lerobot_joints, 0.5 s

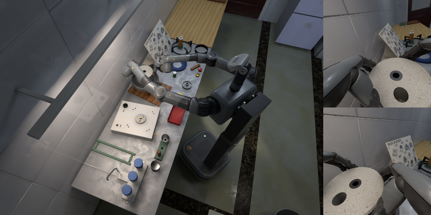R joints 86 8 -73 48 -139 56 -66, 709 191 1029, 32 51 -80, 86 -50 2, 96, tips 9 -15 120, 29 107 123, 6 95 125, -17 96 121. L joints 71 46 -52 37 111 -63 -23, 758 287 1036, -11 -39 -92, -92 40 -6, 96, tips 15 24 116, 30 -113 120, 6 -107 124, -18 -102 121. Torso joints 704. Base. Camera -273 814 2293, 42 -32 -85, -60 -80 0
{"right_j1.pos": 86.4, "right_j2.pos": 8.3, "right_j3.pos": -72.6, "right_j4.pos": 47.9, "right_j5.pos": -139.3, "right_j6.pos": 55.8, "right_j7.pos": -66.4, "right_grip.pos": 100, "right_thumb_x.pos": 9.4, "right_thumb_y.pos": -15.0, "right_thumb_z.pos": 119.9, "right_index_x.pos": 29.2, "right_index_y.pos": 106.9, "right_index_z.pos": 123.1, "right_middle_x.pos": 5.6, "right_middle_y.pos": 94.9, "right_middle_z.pos": 125.1, "right_ring_x.pos": -17.0, "right_ring_y.pos": 95.9, "right_ring_z.pos": 120.9, "left_j1.pos": 71.0, "left_j2.pos": 46.1, "left_j3.pos": -51.5, "left_j4.pos": 36.6, "left_j5.pos": 111.1, "left_j6.pos": -63.0, "left_j7.pos": -22.7, "left_grip.pos": 100, "left_thumb_x.pos": 14.7, "left_thumb_y.pos": 23.6, "left_thumb_z.pos": 116.2, "left_index_x.pos": 29.9, "left_index_y.pos": -113.4, "left_index_z.pos": 120.2, "left_middle_x.pos": 5.6, "left_middle_y.pos": -106.6, "left_middle_z.pos": 124.5, "left_ring_x.pos": -17.5, "left_ring_y.pos": -102.0, "left_ring_z.pos": 120.8, "t1.pos": 704.0, "forward.pos": 0.0, "left.pos": 0.0, "turn_left.pos": 0.0}

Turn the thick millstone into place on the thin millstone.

{"right_j1.pos": 86.7, "right_j2.pos": 8.0, "right_j3.pos": -73.0, "right_j4.pos": 47.6, "right_j5.pos": -139.7, "right_j6.pos": 55.7, "right_j7.pos": -65.9, "right_grip.pos": 100, "right_thumb_x.pos": 9.3, "right_thumb_y.pos": -15.9, "right_thumb_z.pos": 118.9, "right_index_x.pos": 29.2, "right_index_y.pos": 107.9, "right_index_z.pos": 123.1, "right_middle_x.pos": 5.6, "right_middle_y.pos": 95.9, "right_middle_z.pos": 125.1, "right_ring_x.pos": -17.0, "right_ring_y.pos": 96.9, "right_ring_z.pos": 120.9, "left_j1.pos": 70.6, "left_j2.pos": 46.6, "left_j3.pos": -51.7, "left_j4.pos": 38.3, "left_j5.pos": 111.0, "left_j6.pos": -62.7, "left_j7.pos": -22.1, "left_grip.pos": 100, "left_thumb_x.pos": 14.6, "left_thumb_y.pos": 25.3, "left_thumb_z.pos": 115.9, "left_index_x.pos": 29.9, "left_index_y.pos": -114.6, "left_index_z.pos": 120.1, "left_middle_x.pos": 5.6, "left_middle_y.pos": -106.8, "left_middle_z.pos": 124.5, "left_ring_x.pos": -17.7, "left_ring_y.pos": -102.1, "left_ring_z.pos": 120.8, "t1.pos": 703.7, "forward.pos": 0.0, "left.pos": 0.0, "turn_left.pos": 0.1}
